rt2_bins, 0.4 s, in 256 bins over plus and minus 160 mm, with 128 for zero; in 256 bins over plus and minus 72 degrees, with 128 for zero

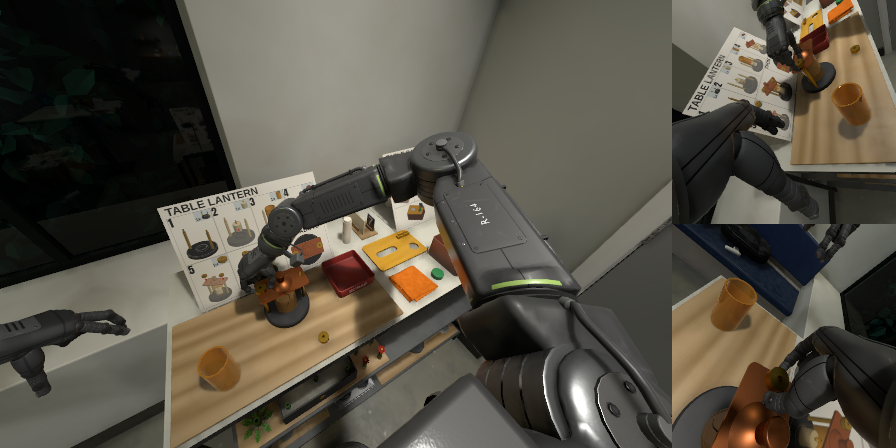R 487 -37 134, 0 -1 -100, 15 99 -1, 18, tips 14 19 104, 12 61 106, 6 37 53, -8 36 47, -18 35 43. L 439 235 207, 0 0 -100, -53 85 0, 81, tips 13 11 103, 20 -89 104, 5 -90 105, -9 -34 55, -18 -33 50. Base. Camera 128 -41 591, 67 -37 -64, -49 -87 0

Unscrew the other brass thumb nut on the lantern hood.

0 128 128 128 128 128 98 197 127 128 128 128 128 128 128 128 134 128 127 133 128 127 132 128 128 128 128 128 128 0 128 128 128 128 128 128 128 128 128 128 128 128 128 128 128 128 128 128
